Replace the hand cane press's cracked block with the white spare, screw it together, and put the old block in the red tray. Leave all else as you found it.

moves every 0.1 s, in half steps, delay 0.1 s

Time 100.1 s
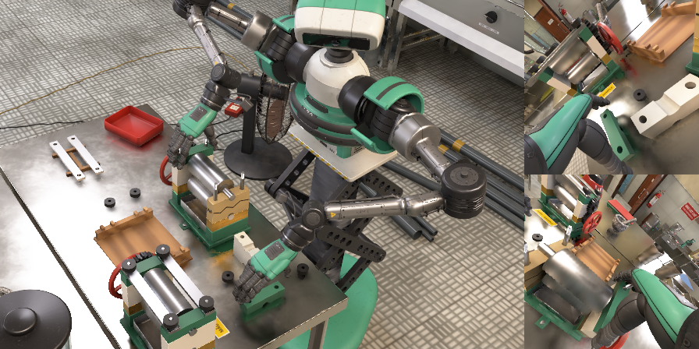C538 R477759589500600501427500431096t515484622i521602625m504610624r487607621l472599605e466693685 L522787508500600500588500547096t515522618i521388622m504384620r488384616l472387596e628720521

Rt500519504i500497500m500494501r501497501 Li501496497
Rt499527504i500493501m500489502r501498501 Li501496497
Rt499528504i500490502m500487502r501494502 Li500496497
Rt499532504i500487503m501479503l500499501 Li500496497
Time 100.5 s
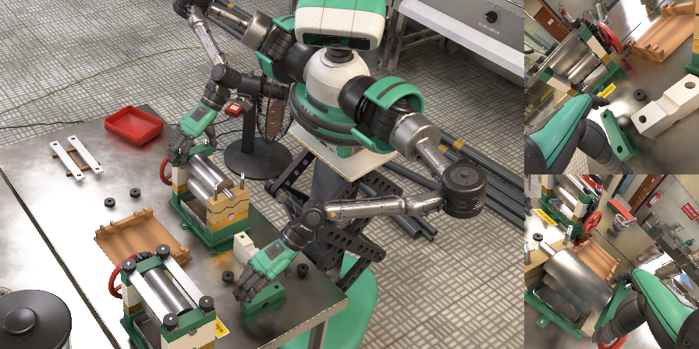C538 R478759589500600501427500431096t516491624i521594626m503612623r487610620l472602603e466693685 L522787508500600500588500547096t515522618i521388622m504384620r488384616l472387596e628720521

Rt499530503r501492502l500495503 Li500496497
Rt498530503m501478503r501491502 Li500496497
Rt498531503m501477502 Li500496497
Li500496497
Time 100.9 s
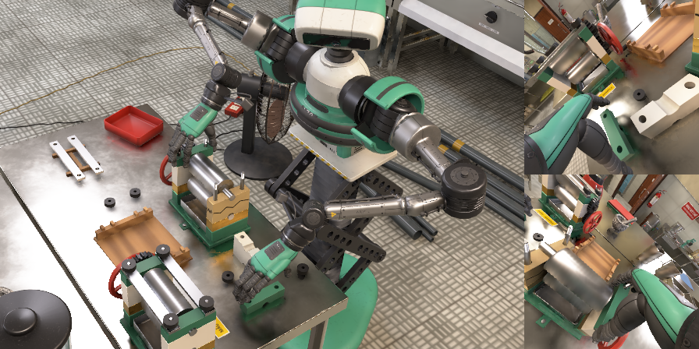C538 R478759589500600501427501431094t515491624i521588628m503612623r487610620l472596607e466693685 L522787508500600500588500547096t515522618i520388622m504384620r488384616l472387596e628720521

Li501497497
Li501497497
Li500496497
Rt497531503r502492502 Li500496497
Li500496497
Li500496497
Rt496530503 Li500496497
Li500496497
Li501496497
Li501496497
Li500496497
Rt495530503m502477503 Li500496497
Li500496497
Li500496497
Li500497497
Li500497497
Li501496497
Li501496497
Li500496497
Li500496497
Li500496497
Li500496497
Li500496497
Li500496497
Li501496497
Rt496529503i499497500r501491502 Li501496497
Li500496497
Li500497497
Li500497497
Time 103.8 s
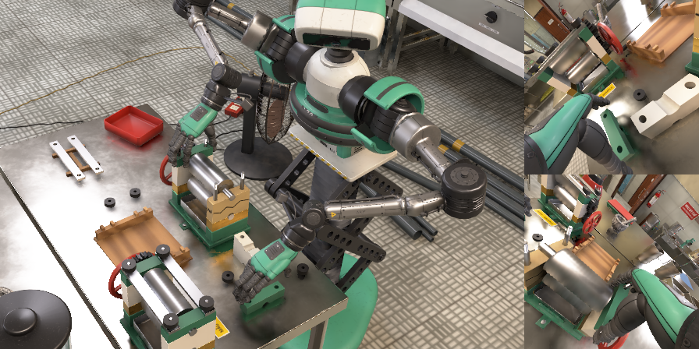C538 R478759589500600500427500431094t514490623i520588628m504611624r487610620l472596607e466693685 L522787508500600500588500547096t515522618i521388622m504384620r488384616l472387596e628720521

Li500496497
Li500496497
Li500496497
Li501496497
Li501496497
Li500496497
Li500496497
Lt500495503i500503502m500503502r500504502l500503503
R500498500 Lt500489505i500514504m500509505r500509505l500508506
R501490502t495528503i500497500 Lt500486506i500517504m500513505r500513505l500510507
R501474502 Lt500488504i500510502m500513503r500512503l500509506
R501458502 L498496501t500490502i500505500m500511501r500510501l501509505
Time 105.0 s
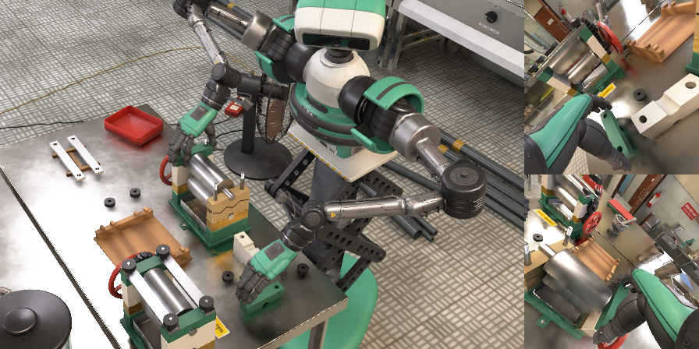C538 R478757589500600501427501431093t514490623i520586628m504612624r487610620l472596607e467693685 L522787508500600500588500547093t515509624i521404626m504397625r488397622l472397603e628720521

R501444502i501500500m502476502r501490503 L494482513500498500500t500493500i500503499m500511500r500511500l501509504
R500436500t497527503i500499500m502477502r501491503e511478509 L485464529i500503500m500505500r500505500l500503501
R498434501e514474510 L475442545500498500500t500497500m500505500r500504500l500502501
R497434502t497526503r501489503 L468428557500496500500t500497500i500503500m500502500l500501501
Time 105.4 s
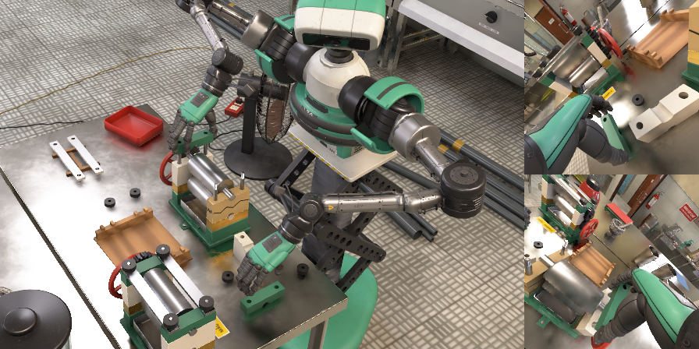C538 R478743589500600501427500431092t513491624i520585628m504612624r487610620l472596607e469689687 L519778515500600500587500548078t515501624i521408626m504407625r488406622l472404607e626719520

R490438514 L464416565t500488501i500507500m500504500e463468488
R480442528 L463412568500496500500t500497500i501500500m500501500e458462487
R459462554 L461408569t500501500e451458492
R442482575 L461410571502496499500m500499500e447456492
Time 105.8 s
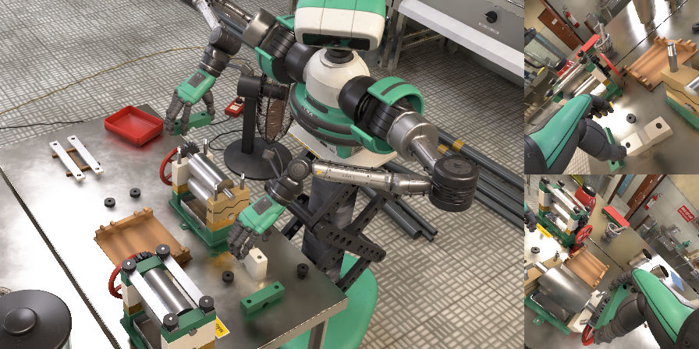C538 R473734594500600500427500431092t513491624i520585628m504612624r488610620l472596607e471689695 L512763526500600500586500551072t515496625i521410626m504409625r488407622l472406607e618712518

R431498589 L461410571502496499500i500499500e440450496
R431504589t498526503m501476502 L459412573500496500500
R437522582 L457422576500496500500
R445546572 L455438585
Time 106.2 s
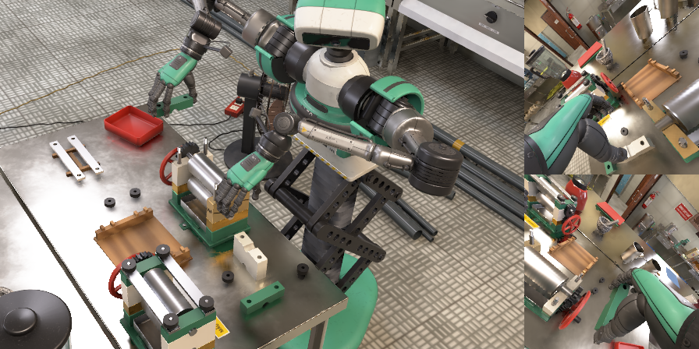C538 R460736612501600500428501431092t514491624i520585628m504612624r487610620l472596607e474701714 L505746542500600500585500553074t515498625i521409626m504408625r488407622l472406607e605702518

R457572555 L449462594500496500500e408452517
R469592537 L445484599500496500500e402452526
R481604525t499526503r500489503 L443502602501496502500e398460534
R484606520 L443508602501496502500e398468541
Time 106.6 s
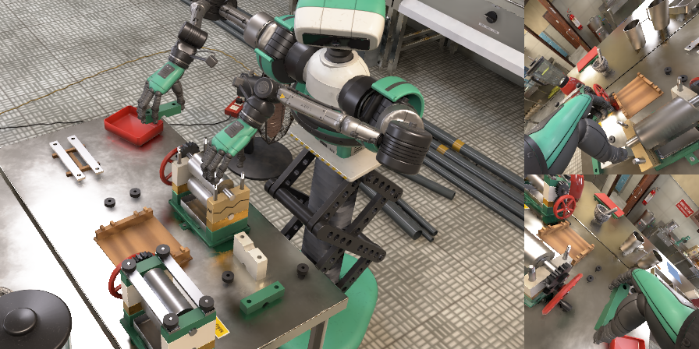C538 R453754621501600501428501431092t514491624i520585628m504612624r487610620l472596607e477712723 L494741561501600500583500556074t515498625i521409626m504408625r488407622l472406607e585692523

R486606519 L446514603500496500500e395478548
R486606519 L449520596500496500500e403484552
R486604519 L463546570e426500540
R488602518 L479576540e450520519
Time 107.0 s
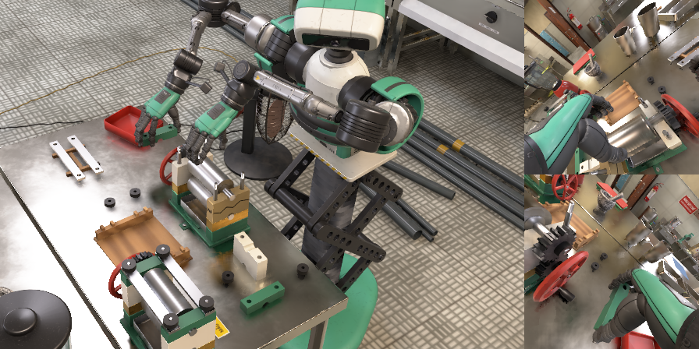C538 R450776625501600501428501431092t515491624i520584628m504612624r487610621l472596607e479719726 L484747581501600500582499558075t515498625i521409626m504408625r488407622l472406607e566689533

R492590513 L493588514e467532505
R496576505500500500500 L501584502e481534496
R498556501 L503564498e488526496
R500536500t497526503r501488503e496510491 L502542499
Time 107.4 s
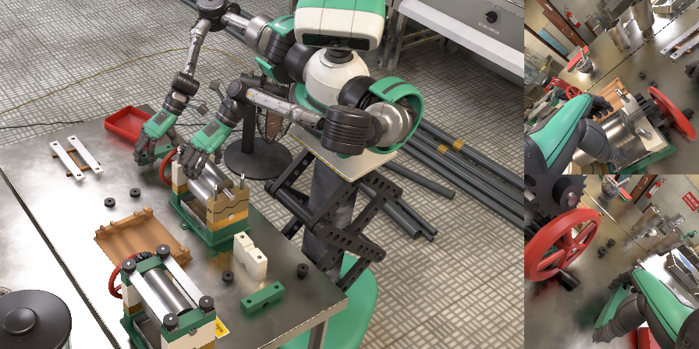C538 R449793627501600501428501431092t515491624i520584628m504612624r487610621l472596607e478721725 L484763582501600501582499558075t515498625i521409626m504408625r488407622l472406607e561695533

R501518502 L500520500
hold
L500500500
hold
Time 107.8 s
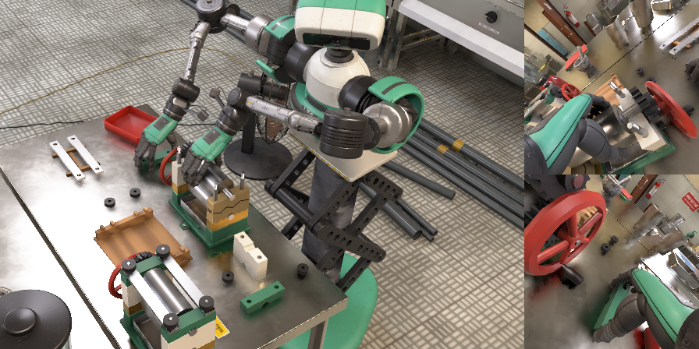C538 R449795627500600500428500431092t515491624i520585628m504612624r487610621l472596607e478722725 L484766583500600501582499558075t515498625i521409626m504408625r488407622l472406607e560696533

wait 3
L499500498
Rt496526503i500498500m501475502r502488503
hold
hold
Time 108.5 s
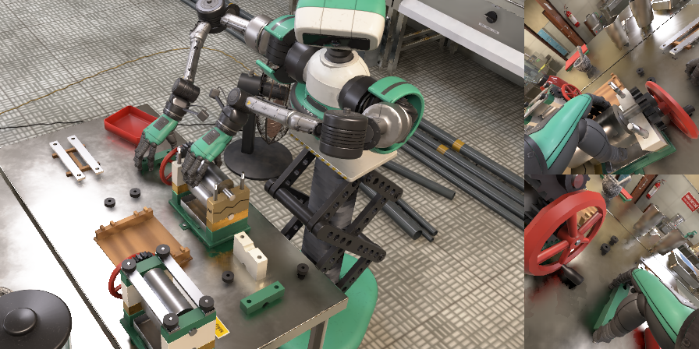C538 R448795627500600500428500431092t515491624i520585628m504611624r487610621l472596607e478722725 L483766582500600501582499558075t515498625i521409626m504408625r488407622l472406607e560696533

Rt498513502i500499500m501488502r501494502l500501500 Lt500496500i500505500m500506500r500505500l500504501
Rt500501500i500501500m500501500r499500500l500501500 Lt500491500i500510500m500511500r500511500l500509502
Rt500499500m500501499r500501499 Lt500490500i500511500m500512500r500512500l500512501
Ri500502501m500502499r500502499l500501499 Lt500490500i500511500m500512500r500512500l500513500
Rt500499500i500503500m500502498r500502499l500503499 Lt500491500i500512500m500512500r500512500l500511500
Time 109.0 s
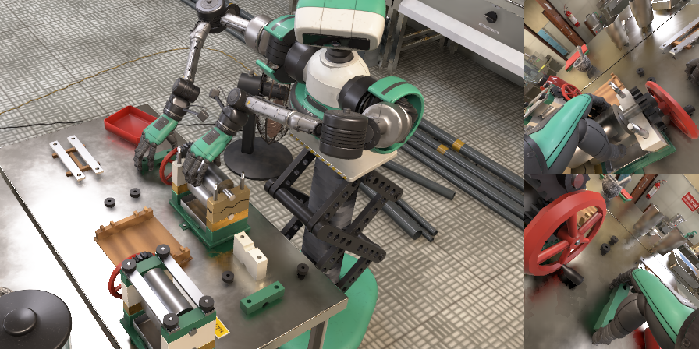C538 R449795627500600500428500431096t515488623i520585628m504613623r487611620l473596607e478722725 L484766583500600501582499558054t515489625i521419626m504420625r488419622l473418609e560696533

Rt500499500i500504500m500502498r500503498l500504498 Lt500491500i500512500m500512500r500512500l500499500
Rt500492497i500518495m500506495r500507495l499510494 Lt501493499i500504499m500501499r500501500l500501500
Rt500488493i501527490m500508493r501509494l500513492 L501498502t502470493i499512496m500504497r500504499l500502500
Ri501530485m500504496r501505496 Lt504451482i499523492m500510495r500508498
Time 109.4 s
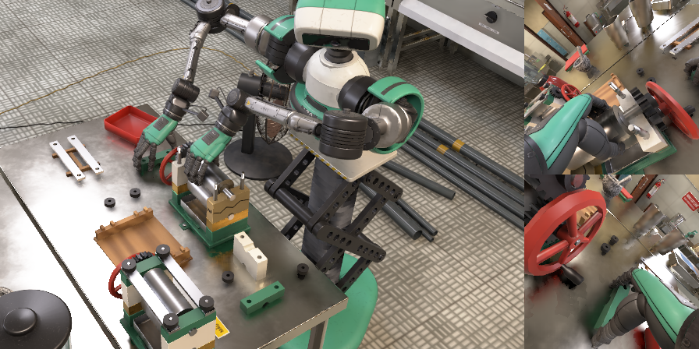C538 R449795627500600501427501431096t515480620i520602625m504620618r487619615l472606601e478722725 L483766582501600501582499557044t515485624i521427625m504426625r488425622l472421609e560697533

Rt500498497i501517490m501500500r500500499l500508495 Lt505448478i499527491m500514495l500504500
Rt500502501i500505498m500496503r500497502 Lt506448477i499530490m501517495
Ri500498502m500496503r500497502 Li499531490m501518495r501509498l501505500
Rt500501500i500496503m500497502 Ll501506500
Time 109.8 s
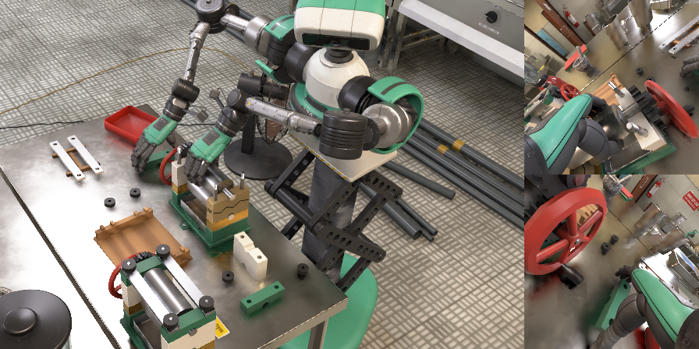C538 R448795627501600501427501431096t515478618i521618617m504619618r487618615l472612597e478722725 L483767582501600501582499557040t516482624i521427625m504427625r487425622l472421609e560697533

Ri500498501m500498501r500499501
R500492500
R500476500
R500466500 L498492501
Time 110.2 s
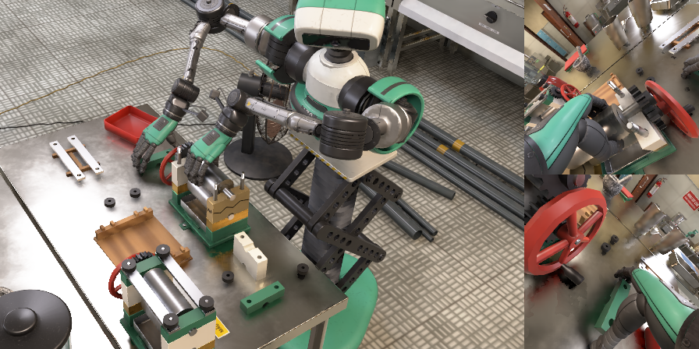C538 R448793627501600501427501431096t515479618i521615618m504616620r488617616l472612597e479722725 L483767582500600501582499557040t516482624i521427625m504428625r488425622l472421609e560697533

R501464502 L498488501
R501474502 L498474501
L500454500t504449478
L500424500t505449477r500508498
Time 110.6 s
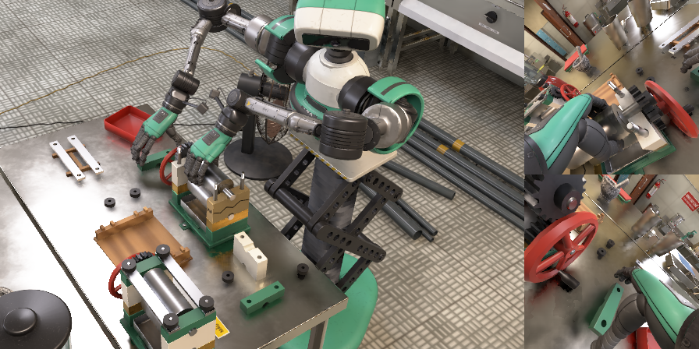C538 R448788627501600501427501431096t515479618i521615618m504616620r488617616l472612597e480721727 L483765582501600501582499557040t517482624i521427625m504427626r488425622l472421609e561696533

R503498501 L502392503e516462509
L502380503e521454510
L502382503e521456510
L503392501e517464511
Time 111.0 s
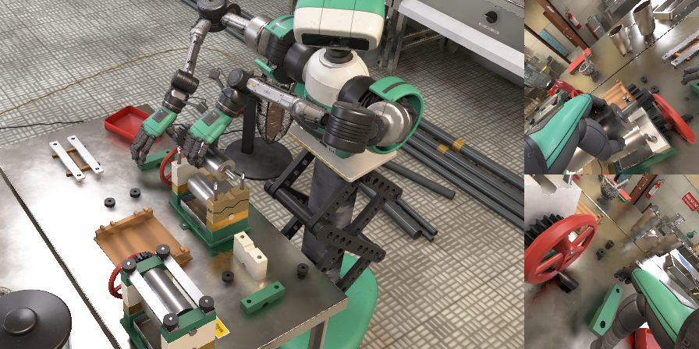C538 R448788627501600501427501431096t515479618i521615618m504616620r488617616l472612597e479721726 L483744582500600501582499558040t519482624i521426625m504428626r487426622l472423609e564688534

L502390499e517466511
L501410473500502500500e525480498
L502446431500506500500e541502475
L503482395499510498500e552522459
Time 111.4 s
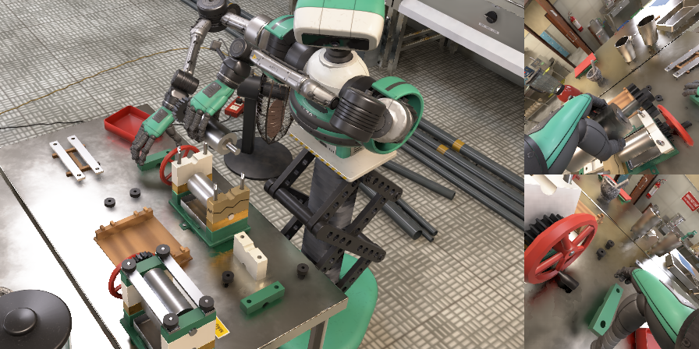C538 R448788628501600501427501431096t515479618i521615618m504616620r488617616l472612597e479721726 L483728577500600501583499556040t519482624i521426625m504428626r487426622l472423609e570685533

L502502379499514498500e558532454
L499508379498514501500e556536458
L499510383498514501500e551538464
L500508387498514501500e548534471
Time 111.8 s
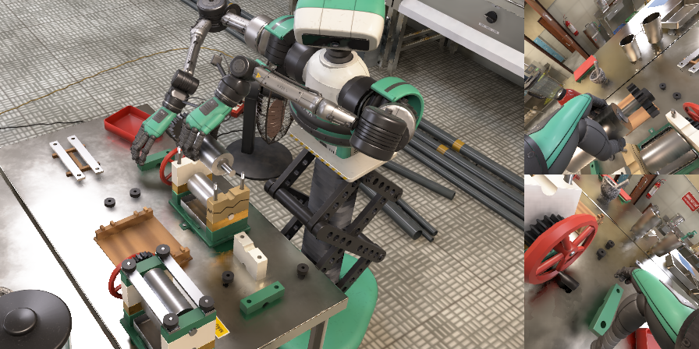C538 R448788627501600501427501431096t515479618i521615618m504616620r488617616l472612597e479721726 L482731555500600501587499549040t519482624i521426625m504428626r487426622l472423609e581693524

L501508386497512499500e538532477
L501506386497512499500e529528483
L503506385498514501500e524526486
L501506389498514501500e517526489
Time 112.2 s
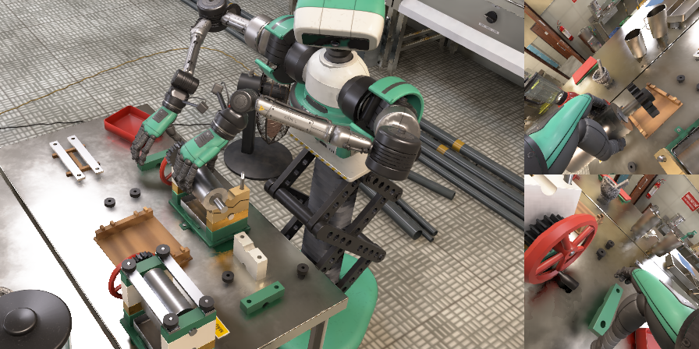C538 R448788627501600501427501431096t515479618i521615618m504616620r488617616l472612597e479721726 L481735528500600501592499539040t519482624i521426625m504428626r487426622l472423609e588700520

L501504394497512499500e507522493
L500500413497510499500e498514497
L501496437498508501500e499510498
L501494466e497506499
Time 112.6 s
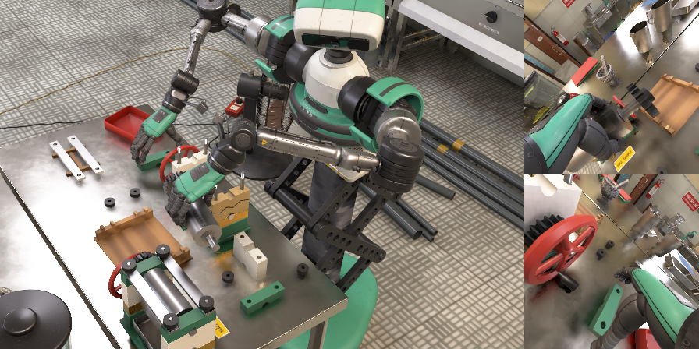C538 R448788627501600501427501431096t515479618i521615618m504616620r488617616l472612597e479721726 L480739509501600501595499532040t519482624i521426625m504428626r487426622l472423609e588704519

L501486487e498498501
Le498498501
hold
Lt500450477r501508498
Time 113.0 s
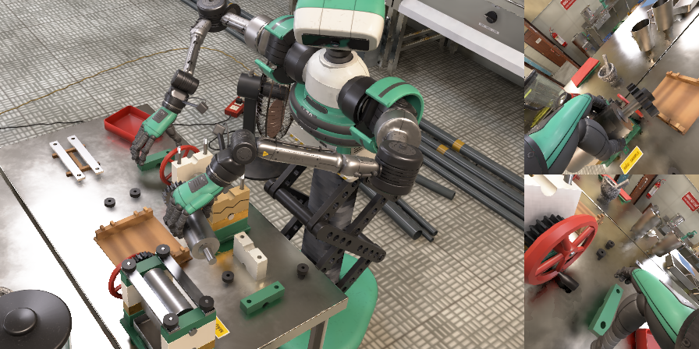C538 R448788627501600501427501431096t515479618i521615618m504616620r488617616l472612597e479721726 L480739506500600501595500532040t519482624i521426625m504428626r487426622l472423609e588705519

hold
L502486503497502499500
hold
R504496507
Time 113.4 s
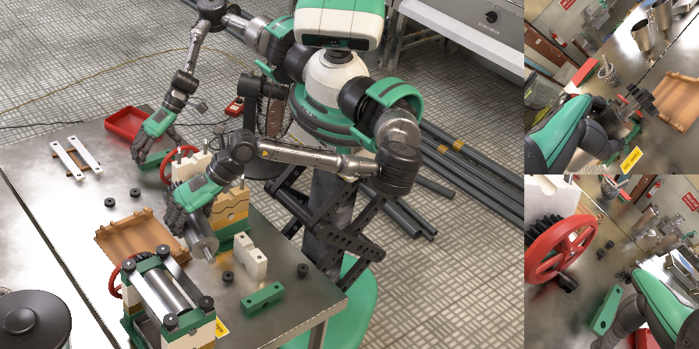C538 R448788627501600501427501431096t515479618i521615618m504616620r488617616l472612597e479721726 L480739506500600500595499531040t519482624i521426625m504428626r488426622l472423609e588705519

hold
hold
hold
R502478503t500502501i500498502m500497502r500496502l500491506
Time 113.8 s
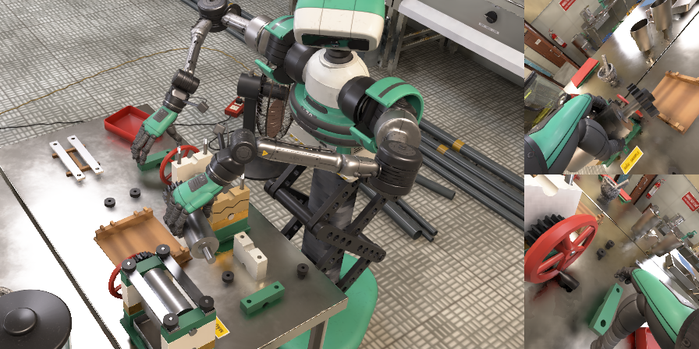C538 R449788627501600501427501431096t515479618i521615618m504616620r488617616l472612597e480722727 L480739506500600500595499531040t519482624i521426625m504428626r488426622l472423609e588705519

R502456503t500507504i500493505m500492505r500491505l500487508
R502436503t500511505i500488506m500488505r500487505l500487508
R502428503t500510505i500485505m500488504r500488503l500491504
R502424503t500510503i500487502m500489501r500490501l500491503
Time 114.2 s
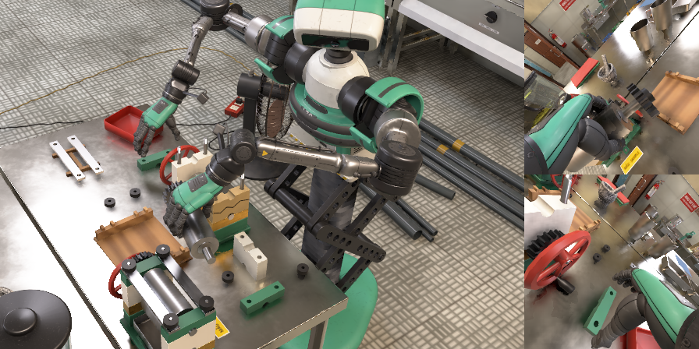C538 R449777627501600501427501431096t515488623i521603625m504604625r488603621l473595607e481721728 L480739506500600500595499531040t519482624i521426625m504428626r488426622l472423609e588705519

R503424501500498500500t500509501i500492500m500489500r500489500l500492502
R512420490500490500500t500511501i500491500m500489500r500487500l500491501
R522416476500478500500t500510500i500488500m500488500r500488500l500493501
R536414460500464500500t500506499i500487500m500488500r500488500l500494500
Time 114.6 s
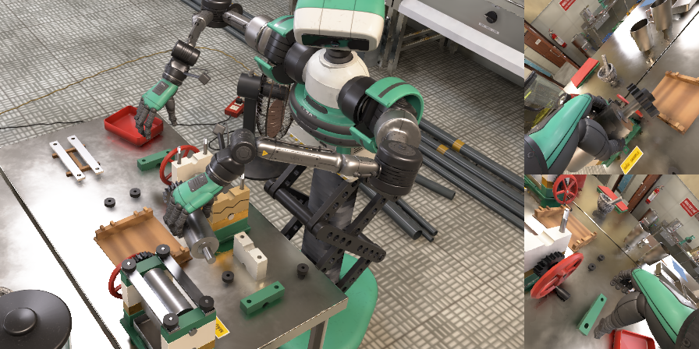C538 R450761625501600501433501426072t515502626i521589625m504589625r488588621l473584609e480718727 L480739507500600500595499531040t519482624i521426625m504428626r488426622l472423609e588705519

R546416446500454500500t500505499i500488500m500488500r500490500e476460463
R552424437500448500500t500509500i500495500m500495500r500495500
R556430432500448500500t500511500i500497500m500496500r500497500
R561448426499446498500t500505500i500499500m500499500
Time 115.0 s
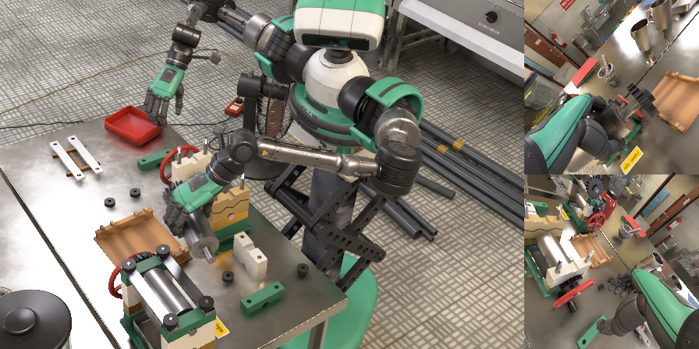C538 R461744610500600502466502406051t515513625i521578625m504579625r488579621l473580609e474709718 L480739506500600500595499531040t519482624i521426625m504428626r488426622l472423609e588705519

R565464421497446499500t501510499i500492499m500494499
R569484416497448499500t500501500i500499500m500499500e469468420
R570494413498448501500t500508499i500497500m500498500e472466411
R570498413500448500500t499499500i500503500m500502500
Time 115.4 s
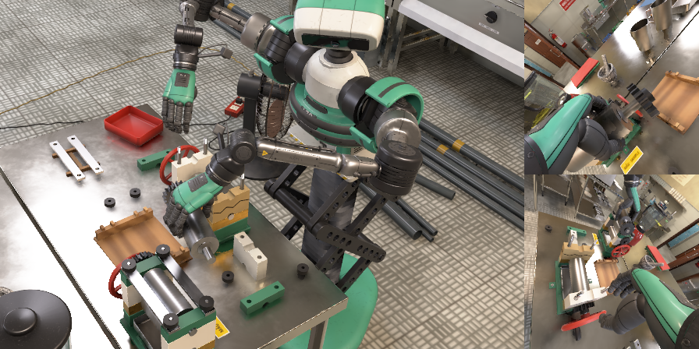C538 R473741594500600501499501400043t515517624i521575625m504576625r488578621l473580609e467702701 L480739507500600500595499531040t519482624i521426625m504428626r488426622l472423609e588705519

R570498413499450498500i500502500
R570500413499450498500t500497500
R570500413497450499500e491498388
R569500416497450499500e499500390
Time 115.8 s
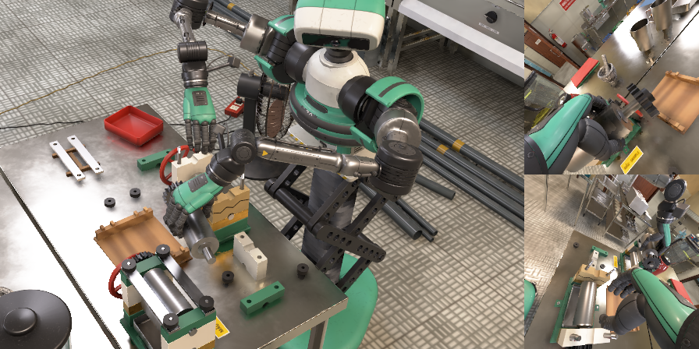C538 R489740573500600501539501408046t515516624i521577625m504578625r488578621l473580609e464700679 L480739506500600500595499531040t519482624i521426625m504428626r488426622l472423609e588705519

R567502417497450499500e508506385
R563516425498454501500
R552536437498462501500
R532562465499478498500
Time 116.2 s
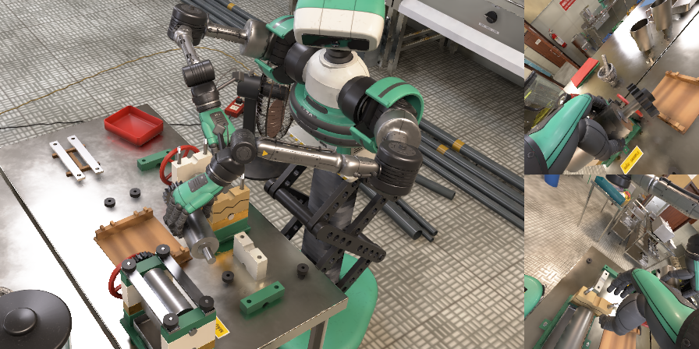C538 R499744559500600501563501422046t515516624i521577625m504578625r488578621l473580609e466703657 L480739506500600500595499531040t519482624i521426625m504428626r488426622l472423609e588705519

R512578490
R501582504e492534503
R500574507e495524503 Le501494504
R502556506
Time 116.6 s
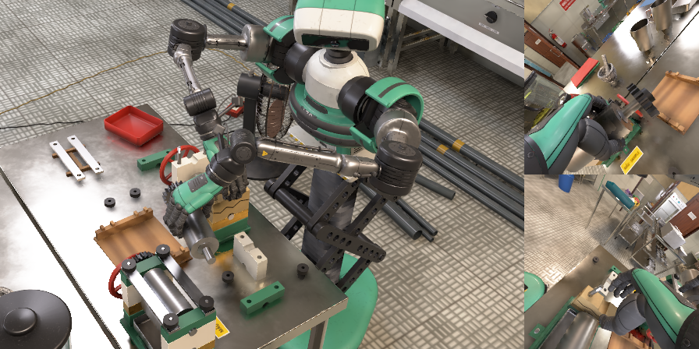C538 R500761557501600501566500425046t515516624i521577625m504578625r488578621l473580609e465710655 L480739507500600500595499531040t519482624i521426625m504428626r488426622l472423609e588705519

R504536502
R502518503
hold
hold
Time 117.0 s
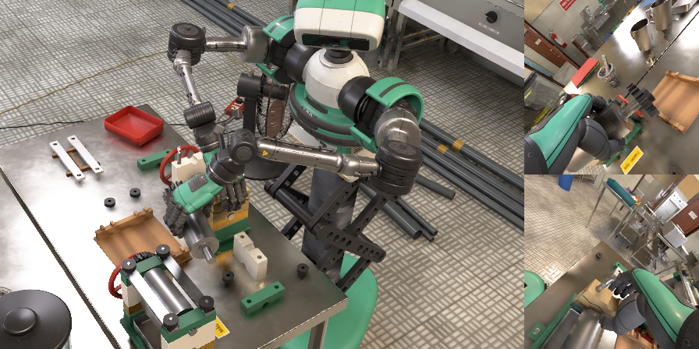C538 R500766557501600501566500425046t515516624i521577625m504578625r488578621l473580609e465713655 L480739506500600500595500531040t519482624i521426625m504428626r488426622l472423609e588705519

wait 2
R504498502
Rt500505500i500496500m500496500r500495500l500494500
Lt499450477l502504500
Rt500505500i500496500m500496500r500495500l500495500
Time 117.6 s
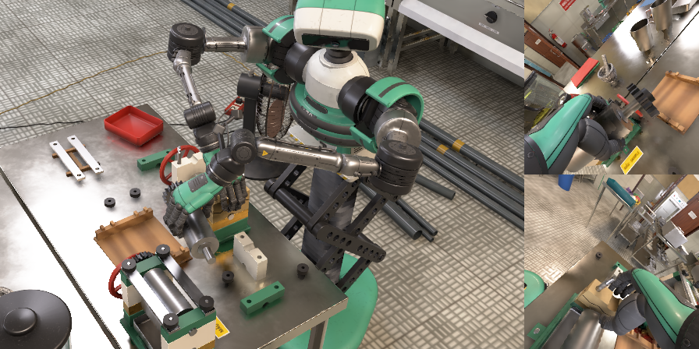C538 R500766557501600501566500425040t515519624i521574625m504575625r488575621l473575609e465713655 L480739506500600500595499531040t519482624i521426625m504428626r488426622l472423609e588705519

Rt500504500i500496500m500496500r500495500l500495500
Rt500504500i500496500m500496500r500495500l500495500
Rt500504500i500496500m500496500r500495500l500495500
Rt500504500i500496500m500496500r500495500l500495500
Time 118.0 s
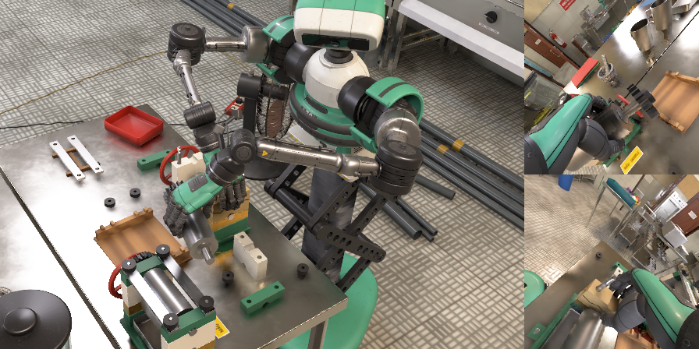C538 R500766557501600501566500425031t515523624i521570625m504570625r488569621l473570609e465713655 L480739506500600500595499531040t518482624i521426625m504428626r488426622l472422609e588705519

Rt500504500i500496500m500496500r500495500l500495500
Rt500504500i500496500m500496500r500495500l500495500
Rt500499500i500501500m500496500r500495500l500495500
Rm500495500r500501500l500495500
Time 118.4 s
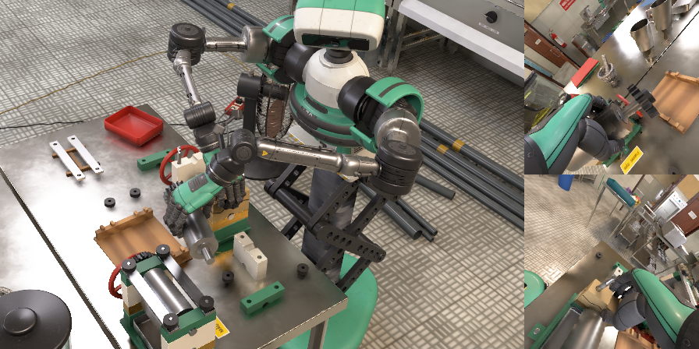C538 R500766557501600501566500425026t515525625i521567625m504565625r488563622l472563609e465713655 L480739506500600500595499531040t518482624i521426625m504428626r488426622l472422609e588705519

Rt500508498i500497499m500500499r500499500l501500500
Rt501520495i500490498m500498499r500498499l500502500
Rt502529491i500486497m500495498r500496499l500501500
Rt502529490i499485496m500493498r500495498l500499500
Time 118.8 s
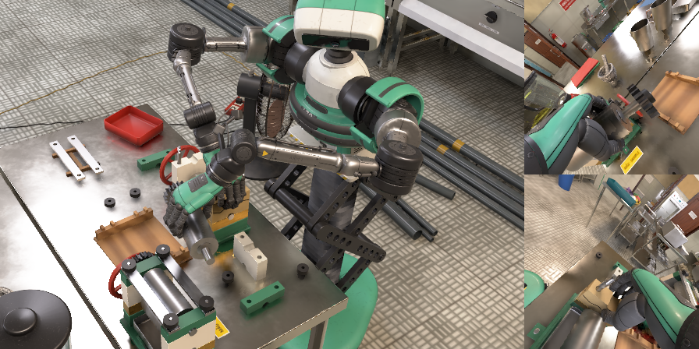C538 R500766557501600501566500425023t515527624i521566625m504565625r487564622l473563609e465713655 L480739506500600500595499531040t518482624i521426625m504428626r488426622l472422609e588705519

Ri499484495m500492497 Lt502449477r500507498l501504500
hold
Rm501492497l500499500
hold
R502494503
R502492503498498501500
R502478503
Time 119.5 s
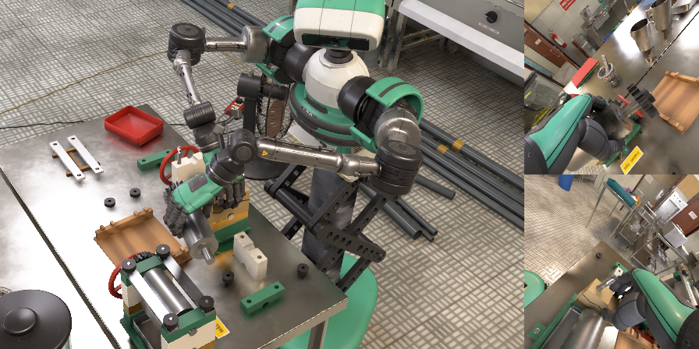C538 R500766557501600501566500425022t515528624i521566625m504565625r487563622l472562609e465713655 L480739506500600500595499531040t518482624i521426625m504428626r487425622l472422609e588705519

R502460503
R502438503
R502420503e506466498
R502408503e509456499
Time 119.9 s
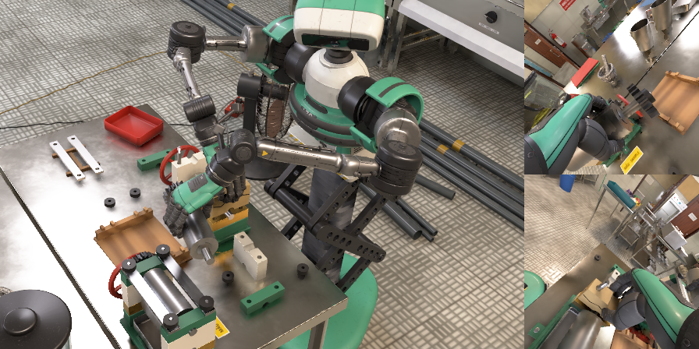C538 R500758557501600501567500425022t516528624i521566625m504565625r487563621l472562609e465709655 L480739506500600500595499531040t518482624i521426625m504428626r487425622l472422609e588705519

R502402503
R502402503
R503402505
R503402505501500502500e517458489
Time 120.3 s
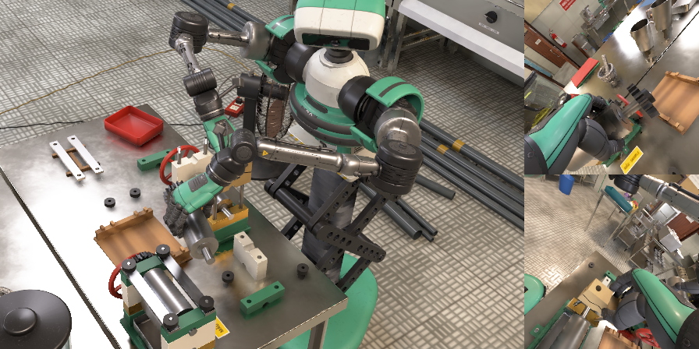C538 R500736557501600500566500425022t516528624i521566625m504565625r487563621l472562609e467701654 L480739506500600500595499531040t518482624i521426625m504428626r487425622l472422609e588705519

R501402509e517458493
R487420528500504500500r501497499e507466517
R464450562500512500500e488484558
R445476587500518500500e478498589
